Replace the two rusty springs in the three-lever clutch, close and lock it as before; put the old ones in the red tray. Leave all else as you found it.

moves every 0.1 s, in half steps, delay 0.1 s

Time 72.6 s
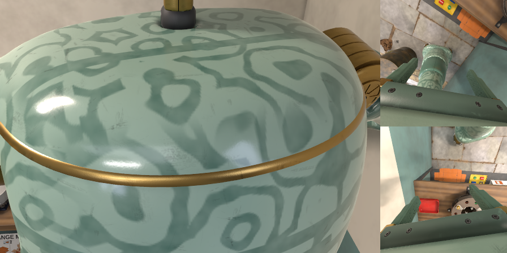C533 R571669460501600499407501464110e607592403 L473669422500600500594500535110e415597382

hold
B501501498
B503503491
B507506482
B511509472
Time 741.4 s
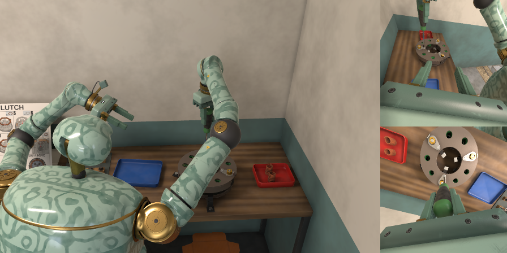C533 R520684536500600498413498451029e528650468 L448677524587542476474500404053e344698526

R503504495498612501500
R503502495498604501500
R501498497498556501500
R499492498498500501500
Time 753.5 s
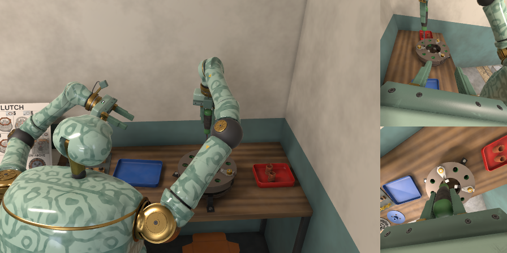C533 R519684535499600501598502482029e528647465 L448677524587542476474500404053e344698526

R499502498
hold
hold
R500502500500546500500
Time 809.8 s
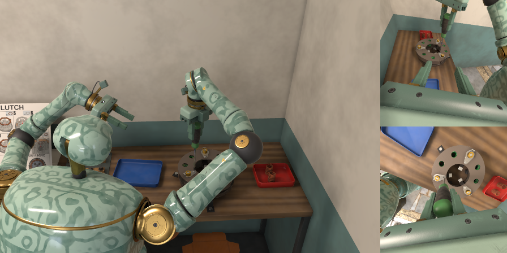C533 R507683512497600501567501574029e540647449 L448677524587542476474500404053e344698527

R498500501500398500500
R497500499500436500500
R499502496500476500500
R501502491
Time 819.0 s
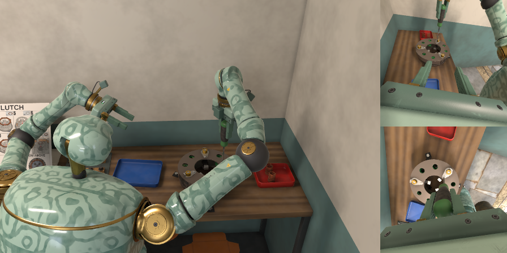C533 R534682513501600500552499415029e544651446 L448677525587542476474500403053e344698527

R499478498
R500492500
hold
hold
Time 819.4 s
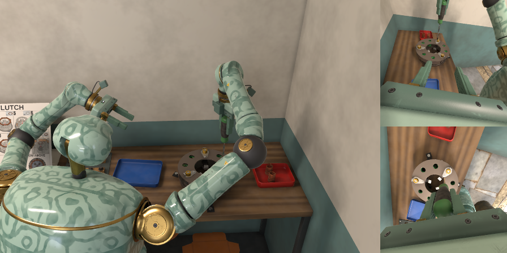C533 R534678513501600500552499414029e542649446 L448677524587542476474500404053e344698527

R501500497500456500500
R503504497500412500500
R503504497501394502500
R501502497501392502500
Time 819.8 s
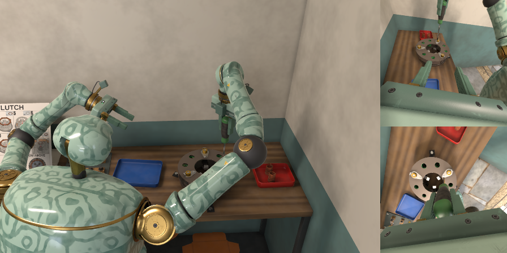C533 R534679513501600500575500434029e542649446 L448677524587542476474500404053e344698527

R500500500502392499500
R500502500502392499500
R500502500501392502500
R500502500501392502500e503506503
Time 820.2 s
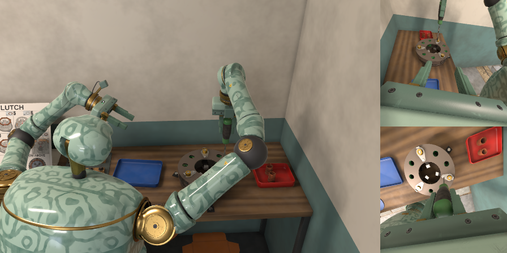C533 R535680513499600501600501506029e542648444 L448677524587542476474500404053e344698527

R498502501500392500500
R497502499502392499500
R497502499501392502500
R497502499501392502500e500504506
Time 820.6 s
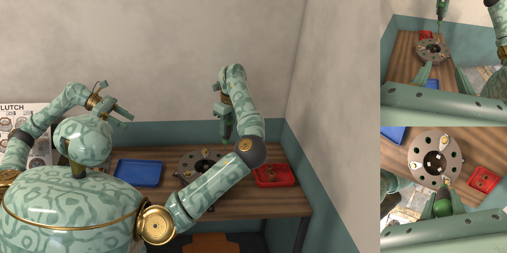C533 R535680513497600500567502575029e542648445 L448677524587542476474500404053e344698526

R498502501500392500500
R498502501502392499500
R497502499500392500500
R497502497500402500500
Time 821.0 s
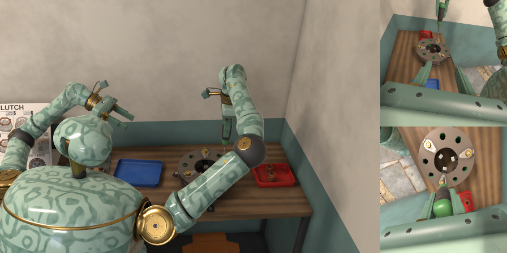C533 R534681514496600498495501600029e542648446 L448677525587542476474500403053e344698527

R497504499500456500500
R499508498500512500500
R501508497500526500500
R501504497
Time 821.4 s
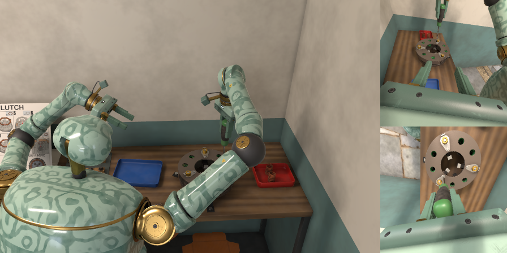C533 R534683514496600497461501592029e541647446 L448677524587542476474500404053e344698527

R503502495
R503502491
R505502490
R505502490
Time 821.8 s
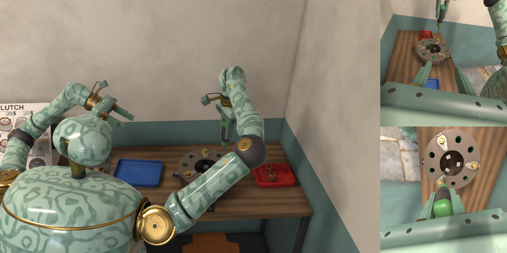C533 R534683513496600498466500594029e543648444 L448677524587542476474500404053e344698527

R501504497
R497506503
hold
R498502501
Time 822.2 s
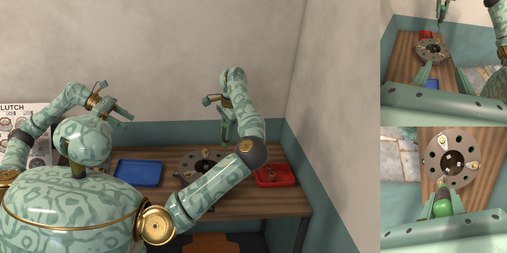C533 R534683513496600498466500594029e543648444 L448677524587542476474500404053e344698527

hold
hold
R497502499500548500500
R497502499500594500500
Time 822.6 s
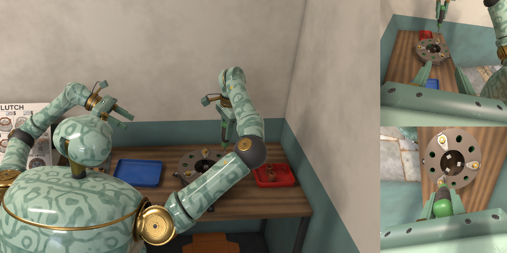C533 R534683513496600498469501595029e542648445 L448677524587542476474500404053e344698527

R497502499500614500500
R497502499500616500500
R497502499500616500500
R500502500501616502500
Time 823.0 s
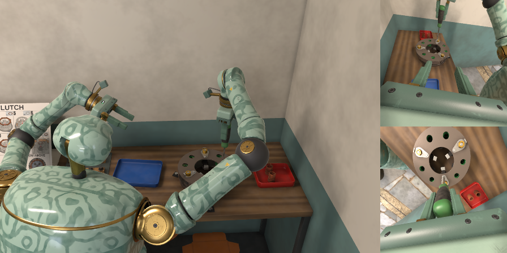C533 R534684513497600500547502588029e544650445 L448677524587542476474500404053e344698527

R500502500501618502500
R498502501500618500500
R498502501500616500500
R500502500500616500500
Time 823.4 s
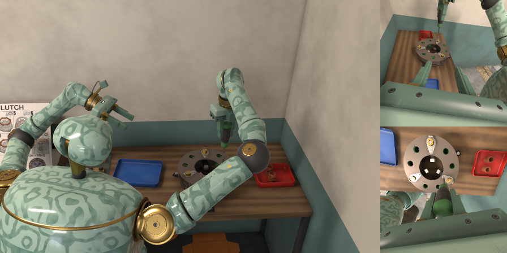C533 R534684513499600501597501525029e545652445 L448677524587542476474500404053e344698527

R499502498501618502500
R499502498500618500500e508520506
R498502501500616500500
R500502500500616500500
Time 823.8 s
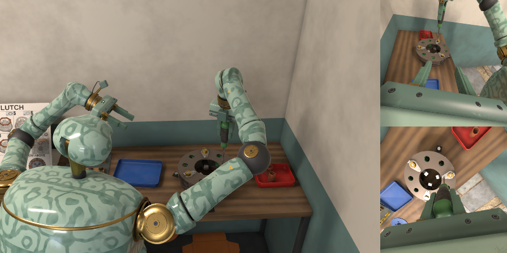C533 R534684513501600500583499445029e546654446 L448677524587542476474500403053e344698527

R500502500500618500500
R499502498500618500500
R499502498500616500500
R499502498500606500500e499502504
